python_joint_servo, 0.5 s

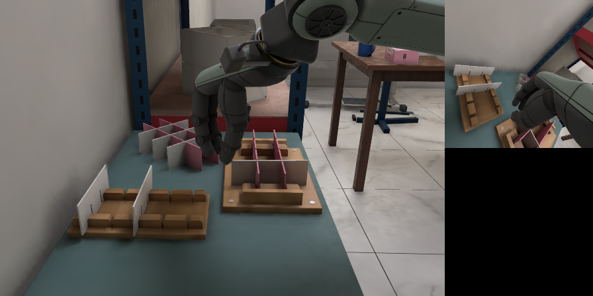R joints -17 10 89 -39 -81 65, 624 32 917, 6 -9 -99, 66 -75 11, 10, tips 19 42 149, 31 71 150, 9 71 150, -14 49 79. Torso joints 792. Base. Camera 573 565 1147, 8 -92 -39, -100 -9 0
arm.servo_j([-0.293, 0.181, 1.554, -0.686, -1.416, 1.135])
arm.gripper.move(0.010)
arm.move_thumb(0.019, 0.042, 0.149)
arm.move_index(0.031, 0.071, 0.150)
arm.move_middle(0.009, 0.071, 0.150)
arm.move_ring(-0.014, 0.049, 0.079)
torso.move(0.792)
base.move(0.000, 0.000, 0.000)

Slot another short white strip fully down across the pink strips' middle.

arm.servo_j([-0.215, 0.201, 1.528, -0.481, -1.149, 0.740])
arm.move_middle(0.009, 0.072, 0.150)
